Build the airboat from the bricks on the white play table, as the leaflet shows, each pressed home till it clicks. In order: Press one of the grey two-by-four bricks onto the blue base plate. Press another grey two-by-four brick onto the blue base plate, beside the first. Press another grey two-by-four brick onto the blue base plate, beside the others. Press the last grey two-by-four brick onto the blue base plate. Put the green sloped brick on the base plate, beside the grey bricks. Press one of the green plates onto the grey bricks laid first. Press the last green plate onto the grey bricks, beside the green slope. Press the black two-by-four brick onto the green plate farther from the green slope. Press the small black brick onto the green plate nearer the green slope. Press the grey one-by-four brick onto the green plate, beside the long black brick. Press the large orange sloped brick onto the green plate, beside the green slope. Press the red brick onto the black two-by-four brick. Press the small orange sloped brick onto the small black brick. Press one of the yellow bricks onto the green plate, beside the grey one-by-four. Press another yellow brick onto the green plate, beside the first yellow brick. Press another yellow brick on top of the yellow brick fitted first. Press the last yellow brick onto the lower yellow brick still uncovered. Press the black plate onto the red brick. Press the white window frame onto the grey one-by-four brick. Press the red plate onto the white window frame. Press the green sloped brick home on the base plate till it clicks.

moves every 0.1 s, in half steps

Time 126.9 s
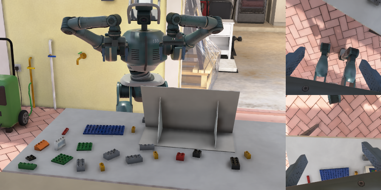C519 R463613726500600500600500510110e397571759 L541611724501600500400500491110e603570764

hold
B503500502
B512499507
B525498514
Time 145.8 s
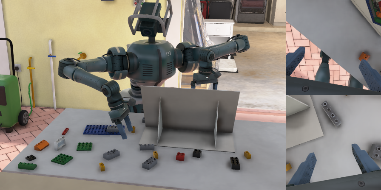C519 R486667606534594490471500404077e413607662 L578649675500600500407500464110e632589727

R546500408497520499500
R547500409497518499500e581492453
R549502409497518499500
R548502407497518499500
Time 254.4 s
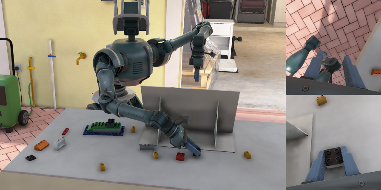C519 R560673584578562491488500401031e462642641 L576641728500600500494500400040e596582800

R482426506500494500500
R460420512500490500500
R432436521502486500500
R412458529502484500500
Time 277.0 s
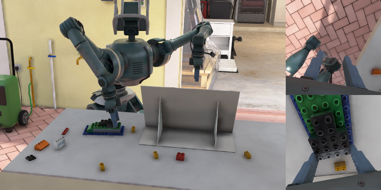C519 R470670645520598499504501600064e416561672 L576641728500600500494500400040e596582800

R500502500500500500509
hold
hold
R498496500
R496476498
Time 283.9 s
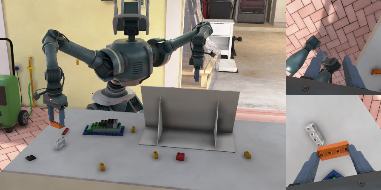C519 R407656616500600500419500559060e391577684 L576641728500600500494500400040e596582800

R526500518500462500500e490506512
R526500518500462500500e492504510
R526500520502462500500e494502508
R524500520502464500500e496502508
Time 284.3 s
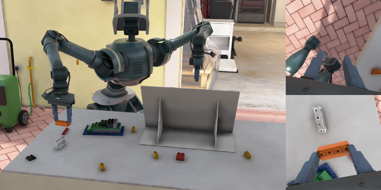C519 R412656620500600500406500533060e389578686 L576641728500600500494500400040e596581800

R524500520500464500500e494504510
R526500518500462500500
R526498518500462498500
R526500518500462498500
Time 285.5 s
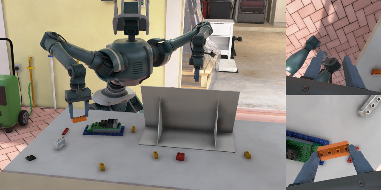C519 R429656632500600500412500452060e387580690 L576641728500600500494500400040e596581800

R526500518500462498500
R526500518500462500500
R526500518500464500500
R524500518500466500500
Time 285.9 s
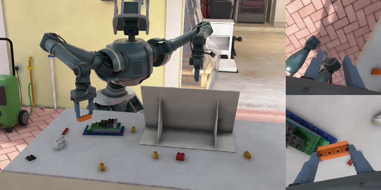C519 R434656636500600500429500430060e386582690 L576641728500600500494500400040e596581800

R514500512500478500500
hold
R500500500
hold
R502500500500496500500
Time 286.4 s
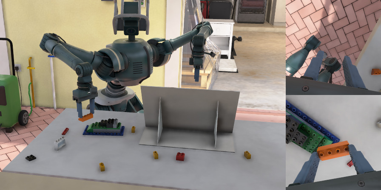C519 R435656637500600500434500425060e386582690 L576641728500600500494500400040e596581800

R510500508500484500500e496510498
R520502516500470500500
R526502518500464500500
R526502518502462500500
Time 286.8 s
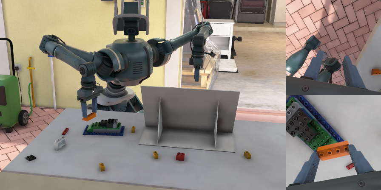C519 R440657640500600500451500413060e385584689 L576641728500600500494500400040e596582800

R526504520502462500500
R526504520500462500500
R526506518500462498500
R524508518500464498500
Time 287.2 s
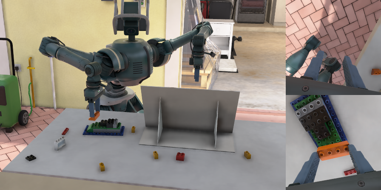C519 R445658644500600500478500402060e386586686 L576641728500600500494500400040e596582800

R520514516500466500500
R516516512500468500500
R508512506500480500500
hold
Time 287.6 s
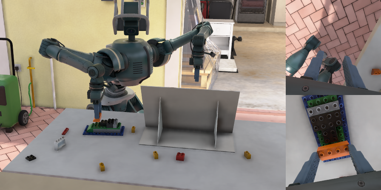C519 R448660646500600500496500400060e386588684 L576641728500600500494500400040e596582800

hold
hold
R498504502496500498500
R496510504492500498500
R496512504
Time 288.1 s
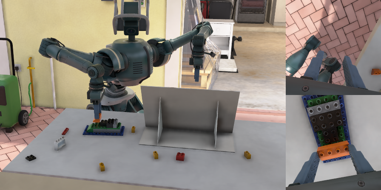C519 R447661646501600498496498400060e385587686 L576641728500600500494500400040e596582800

R500514502
R502516500
R502518500
R500518500
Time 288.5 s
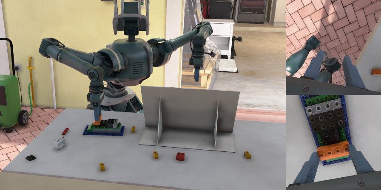C519 R447665647501600496496496400060e386587685 L576641728500600500494500400040e596582800

R500516500
R500512500
R500510500
R500508500
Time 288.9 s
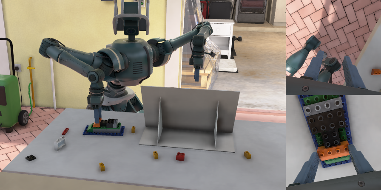C519 R447667647501600496496496400060e386587684 L576641728500600500494500400040e596581800

hold
R500508500
hold
hold
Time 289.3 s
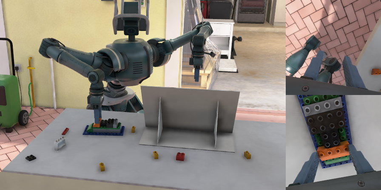C519 R447667647501600496496496400060e386587684 L576641728500600500494500400040e596582800

R500500500
R500494500
R500492500
R500492498500500498500
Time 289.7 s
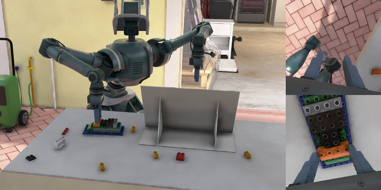C519 R447666647501600496496496400060e386587684 L576641728500600500494500400040e596582800

R500498498
R500504498
R500506500
R500508500
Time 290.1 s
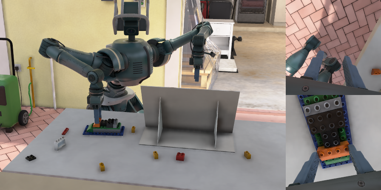C519 R447667646502600496496496400060e386587684 L576641728500600500494500400040e596582800

R500506500
R500506500
hold
R500508500
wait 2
R500508500500500500510
R500508500500500500507
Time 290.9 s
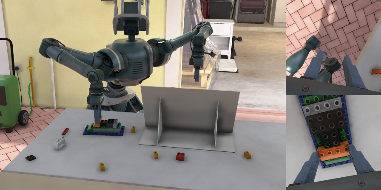C519 R447667646502600496496496400060e386587684 L576641728500600500494500400040e596582800

hold
hold
R502494502
R502482502
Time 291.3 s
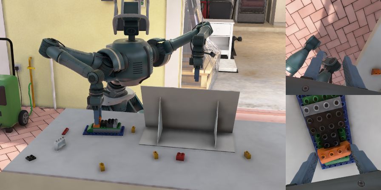C519 R448668646502600496496496400067e386587684 L576641728500600500494500400040e596582800

R502478500502500500500e498506502
R504488498506500502500
R506498498508500504500
hold
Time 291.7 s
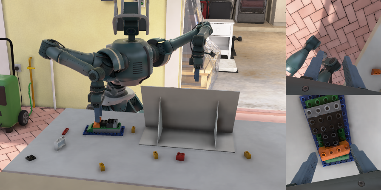C519 R448665646500600499496499400067e386589682 L576641728500600500494500400040e596582800

hold
hold
R502500500500500500476
hold
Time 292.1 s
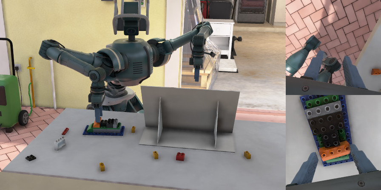C519 R449665646500600500496500400065e386589682 L576641728500600500494500400040e596582800

R500500500
hold
hold
hold
R500502500
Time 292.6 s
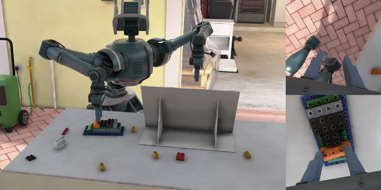C519 R449665646500600500496500400043e386589682 L576641728500600500494500400040e596582800

R500508498
R500516500
R500522500
R498526500
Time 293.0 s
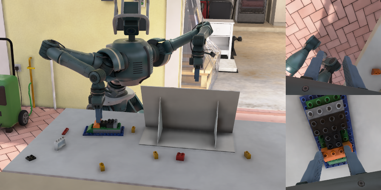C519 R449667646500600499496499400043e387589681 L576641728500600500494500400040e596581800

R498534500
R498538500
hold
R498530500
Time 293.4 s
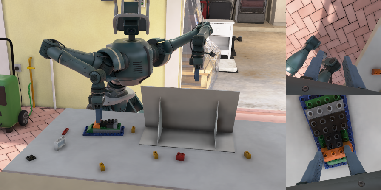C519 R449667646500600496496496400043e387588681 L576641729500600500494500400040e596581800

R498518500
R498506500
R498492498
R498484498
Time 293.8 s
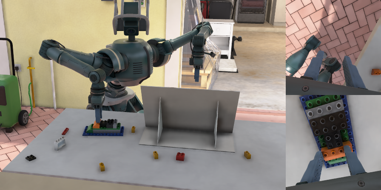C519 R448666646500600499496499400043e387589682 L576641728500600500494500400040e596582800

hold
hold
hold
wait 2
R500498500
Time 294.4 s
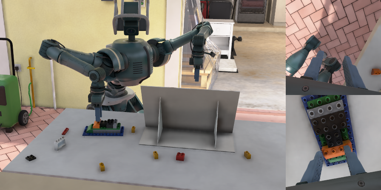C519 R448665646500600500496500400043e386588682 L576641728500600500494500400040e596581800

hold
R500498494
R498500488
R498500490
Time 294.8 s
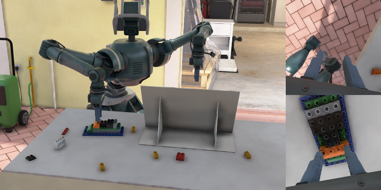C519 R448664645500600500496500400043e387589681 L576641728500600500494500400040e596582800

hold
R500506500
R500512500
R500520500
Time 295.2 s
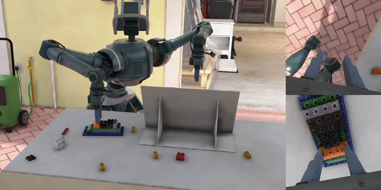C519 R448666644500600500496500400043e387589681 L576641728500600500494500400040e596582800

R500524502
R498526502
R498534500
hold
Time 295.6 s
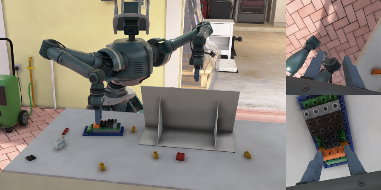C519 R448667644500600500496500400043e387589680 L576641729500600500494500400040e596581800

hold
R500522500
R500510500
R500496500
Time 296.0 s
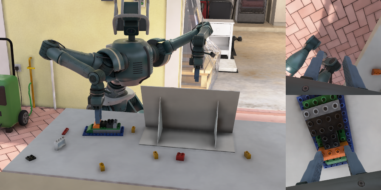C519 R448667644500600500496500400043e387589680 L576641728500600500494500400040e596582800

R500484500
R500482500
hold
hold
hold
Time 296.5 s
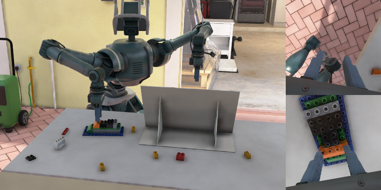C519 R448664644500600500496500400043e387588681 L576641728500600500494500400040e596582800

R500500500500500500519
hold
hold
hold
